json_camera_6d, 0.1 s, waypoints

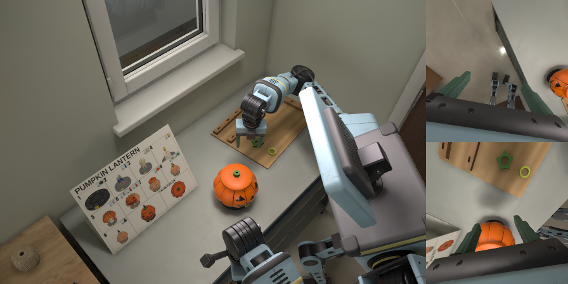R 140 9 1410, -1 65 76, 100 2 -1, 72. L 67 345 957, 1 64 77, -5 -76 64, 110. Base. Camera 1262, -1 -64 -77
{"right": {"position": [0.140, 0.009, 1.410], "rotation": [0.020, -0.764, 0.645, 1.000, 0.019, -0.008], "gripper": 0.072}, "left": {"position": [0.067, 0.345, 0.957], "rotation": [-0.998, 0.045, -0.031, -0.054, -0.765, 0.642], "gripper": 0.110}, "base": [0.000, 0.000, 0.000]}

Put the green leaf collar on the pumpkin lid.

{"right": {"position": [0.153, -0.003, 1.442], "rotation": [-0.004, -0.767, 0.642, 1.000, -0.001, 0.004], "gripper": 0.072}, "left": {"position": [0.067, 0.345, 0.957], "rotation": [-0.998, 0.046, -0.031, -0.055, -0.764, 0.643], "gripper": 0.110}, "base": [0.000, 0.000, 0.000]}
